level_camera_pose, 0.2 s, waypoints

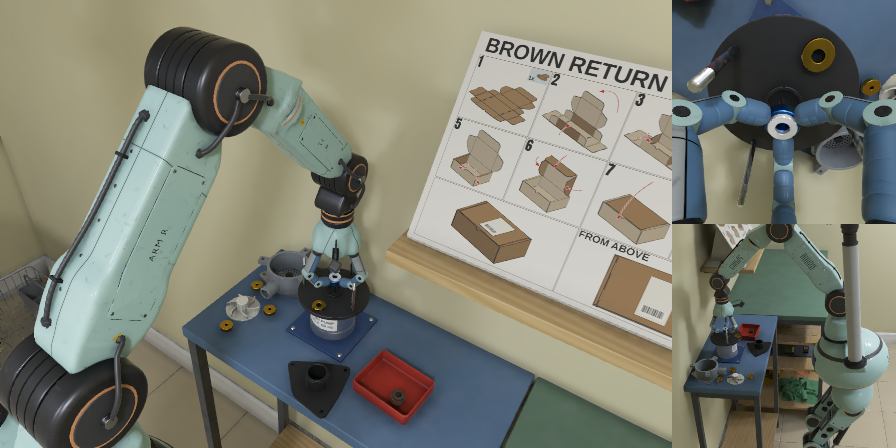R 22 707 769, 0 100 0, -85 0 53, 23, tips 0 -20 132, 16 9 132, -17 9 131. Base. Camera 834, 2 59 80, 100 -4 0
R506677442500600500415500553023t500500500i500500500m500500500 B500500500

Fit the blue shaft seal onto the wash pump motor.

R506678442500600500415500553007t500504498i493497496m506497496
